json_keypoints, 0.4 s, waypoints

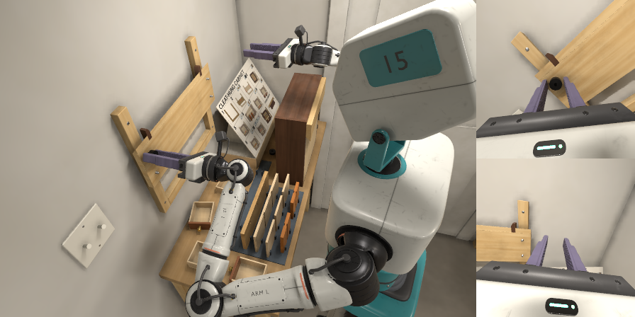R 603 -338 541, 100 3 -6, 3 -100 0, 40. L 620 189 475, 98 19 0, 16 -82 -56, 42. Base. Camera 49 547 1040, 43 -56 -70, -85 -52 -11
{"right": {"points": [483.1, -342.2, 548.3, 601.9, -308.4, 541.6, 603.8, -368.5, 541.3]}, "left": {"points": [501.9, 166.5, 474.7, 624.6, 164.3, 457.3, 614.8, 214.7, 491.7]}, "base": [0.0, 0.0, 0.000]}

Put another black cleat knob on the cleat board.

{"right": {"points": [483.0, -342.4, 548.0, 601.8, -308.2, 541.2, 603.6, -369.0, 540.9]}, "left": {"points": [501.8, 166.4, 474.0, 625.2, 160.4, 483.7, 613.9, 218.6, 466.2]}}
